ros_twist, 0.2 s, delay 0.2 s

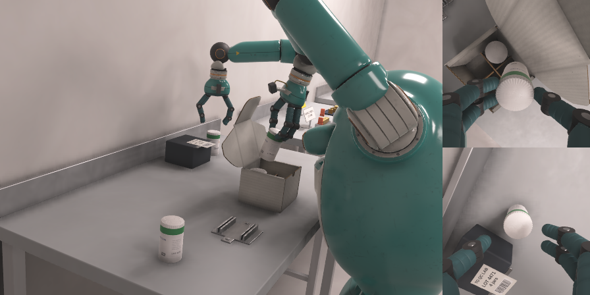R 568 -386 991, 0 -1 -100, -89 -45 0, 63, tips 0 -41 145, 12 40 147, -12 39 146. L 287 -104 1056, 27 -2 -96, 63 -75 19, 41, tips 0 29 145, 12 -29 146, -12 -30 146. Base. Camera 61 1146 1355, 28 -92 -28, -94 -32 9

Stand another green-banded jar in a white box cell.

right_twist: {linear: {x: 0.002, y: -0.008, z: -0.065}, angular: {x: 0.00, y: 0.00, z: 0.00}}
right_gripper: {position: 0.064}
right_thumb: {thumb_x: 0.000, thumb_y: 0.000, thumb_z: 0.000}
right_index: {index_x: 0.000, index_y: 0.000, index_z: 0.000}
right_middle: {middle_x: 0.000, middle_y: 0.000, middle_z: 0.000}
left_twist: {linear: {x: 0.001, y: -0.008, z: -0.046}, angular: {x: -0.02, y: 0.06, z: 0.00}}
left_gripper: {position: 0.026}
left_thumb: {thumb_x: 0.000, thumb_y: 0.000, thumb_z: 0.000}
left_index: {index_x: 0.000, index_y: 0.000, index_z: 0.000}
left_middle: {middle_x: 0.000, middle_y: 0.000, middle_z: 0.000}
cmd_vel: {linear: {x: 0.000, y: 0.000}, angular: {z: 0.00}}
